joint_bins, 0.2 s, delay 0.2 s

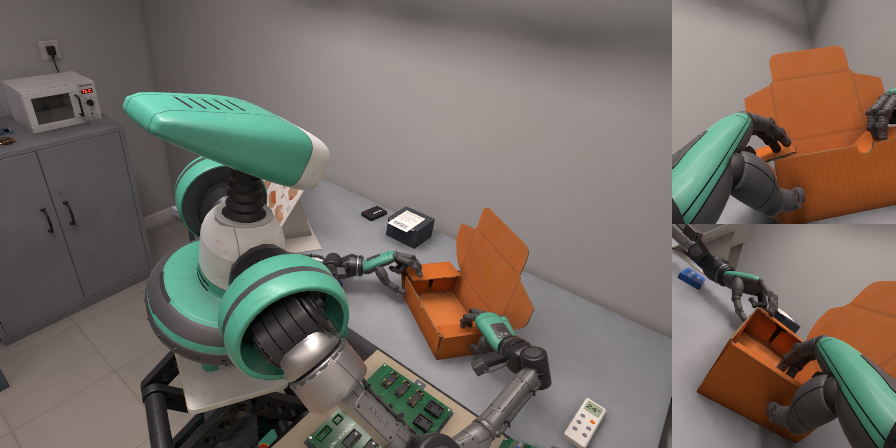R joints 40 45 -36 81 118 -61 -77, 530 -149 60, 12 50 -86, 20 83 52, 38, tips 15 24 124, 24 76 125, 6 77 125, -10 40 63, -22 39 57. L joints 2 35 -27 110 44 5 10, 502 73 69, 58 -66 -49, -65 -1 -76, 53, tips 15 -13 125, 24 -80 126, 6 -81 125, -10 -40 66, -21 -39 60. Torso joints 259. Base. Camera -129 -663 843, 39 75 -54, 90 -44 5

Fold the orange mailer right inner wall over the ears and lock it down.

129 129 126 130 124 129 131 84 128 128 128 128 128 128 128 128 128 128 128 128 128 128 128 128 128 128 128 128 128 128 101 128 128 128 128 128 128 128 128 128 128 128 128 128 128 128 128 128 128 128
